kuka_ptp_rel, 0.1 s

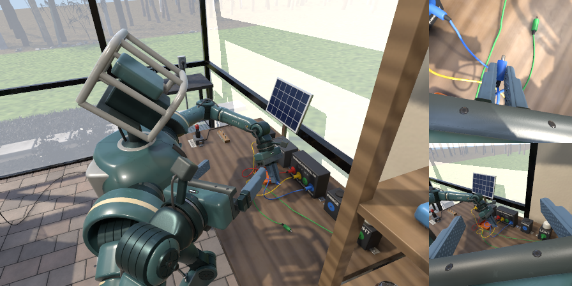R joints 15 68 49 139 -54 60 -5, 273 -206 1283, 52 85 -7, 84 -50 18, 110. L joints 67 67 -74 112 -88 57 -10, 461 215 904, 25 -48 -84, -78 -62 12, 12. Torso joints 364. Base. Camera 265 -578 1575, -4 85 -52, 100 1 -6

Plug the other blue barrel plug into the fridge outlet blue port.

L: PTP_REL {A1 0.15, A2 -1.81, A3 -0.42, A4 0.27, A5 -4.09, A6 -0.38, A7 7.17}
L: GRIP(0.0)
